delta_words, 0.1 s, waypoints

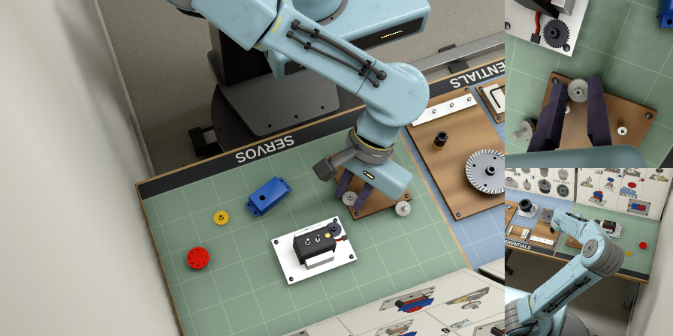R 110 942 389, -30 88 -38, -78 0 63, 22. Camera 965, -3 91 42, 100 4 0

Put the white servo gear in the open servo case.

R left 2 up 15 near 3 tipaway 0 close 22
